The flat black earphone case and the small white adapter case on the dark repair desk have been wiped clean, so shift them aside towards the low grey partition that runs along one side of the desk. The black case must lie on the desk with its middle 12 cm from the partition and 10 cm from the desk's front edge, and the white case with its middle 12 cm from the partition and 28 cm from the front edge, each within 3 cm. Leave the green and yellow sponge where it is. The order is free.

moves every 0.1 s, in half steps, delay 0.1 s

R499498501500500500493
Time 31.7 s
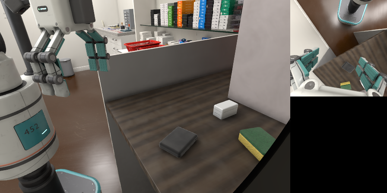C526 R467530329500600500533500594120e378412384

R510500507500498500500
R528506514500492497485
R552512527500486497500
R572518539501482496492
R586522544500480494500
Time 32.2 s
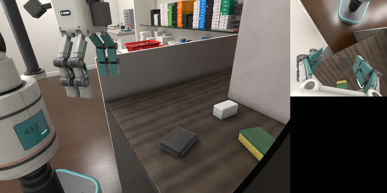C526 R478533335502600500524499597098e385414383

R590522546500480494493
R592522547500480494500
R590522546500480494493
R590522546501480493500
R590522546501480493493
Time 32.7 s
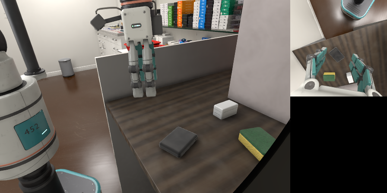C526 R504540348506600501504499600084e402421381

R590522546501480493500
R590522546501480496500
R590522546501480496500
R590522546501480493500
R589522544501480493500
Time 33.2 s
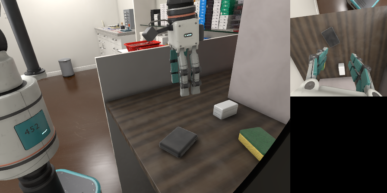C526 R530547361509600503485498599076e420431383

R589522544501480493500
R590526543501480493500
R587530543500480494500
R583536542500480494500
R579544537501482493500
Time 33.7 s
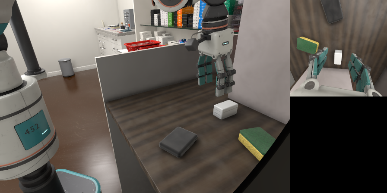C526 R555556373513599506466499594076e437448386

R561546527501484493500
R535544516500486494500
R514528506501492496500
R501508501500496497500
hold
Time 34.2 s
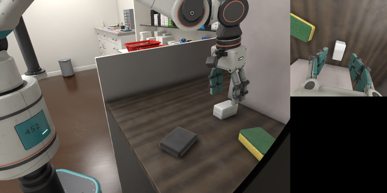C526 R564566378515599507456500590076e444458387

R497496500
hold
hold
R497496497
R496492496
hold
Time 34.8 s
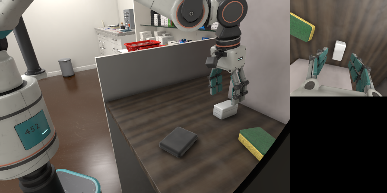C526 R564566378516599507456500590076e444457386

hold
hold
R500512500
R500528500
R501542501
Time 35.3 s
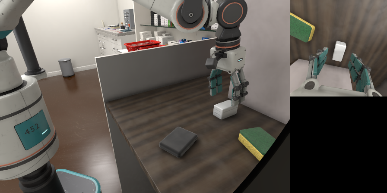C526 R564569378516599507456500590076e445459386

R504550501503500500500
R504542501
R501528499500500500500
R497512500
hold
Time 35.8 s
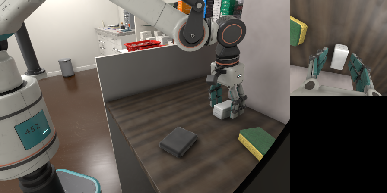C526 R565579378515598508456500590076e449465386

hold
R499494499500500500460
R499496499500500500460
R499496499500500500460
hold
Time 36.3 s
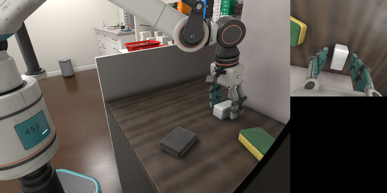C526 R566579378515599508456500590062e449465386

R497496500500500500472
hold
hold
R499496499501500499493
R499496499501500499504
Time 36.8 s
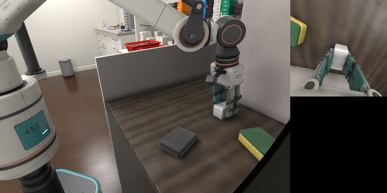C526 R566579378515598508456499590039e449465386

hold
hold
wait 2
R486476506
R473456515
R464454527
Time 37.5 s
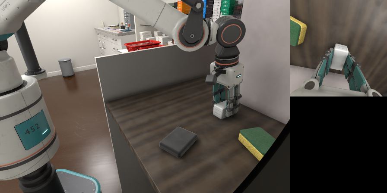C526 R564576379516598508456499590039e446460387

R463464531
R476480521
hold
hold
hold
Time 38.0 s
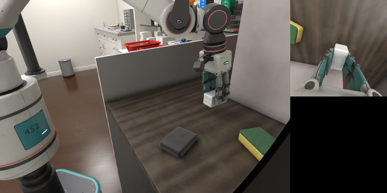C526 R558570384516598508456499590039e442455389

R483496514
R467494530
R452494551
R439494566
R432494573
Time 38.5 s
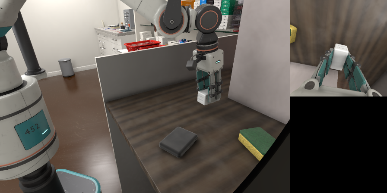C526 R551570393516598508456500590039e437447394

R430494575
R429496573
R432502570
R439520563
R450536552
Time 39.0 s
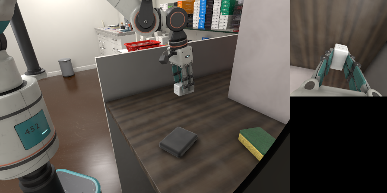C526 R532571413516598508456500590039e429439403

R472538531
R489532511
R496516501
hold
hold
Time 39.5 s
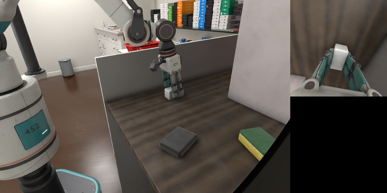C526 R526579419516598508456499590040e431441405

hold
R499498499500500500537
hold
hold
hold
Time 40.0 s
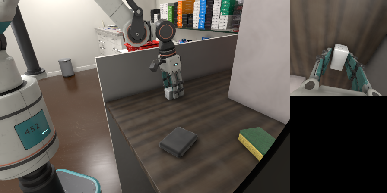C526 R527579419516598508456499590077e431441405

hold
hold
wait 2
R496478499
R494454494
R492434477499496501500
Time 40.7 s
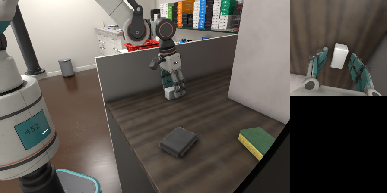C526 R526575419516598508456499590077e429438404

R489428455497492503507
R488448428496490504500
R489476407496488504515
R491492397497486506500
R489496395497486506510
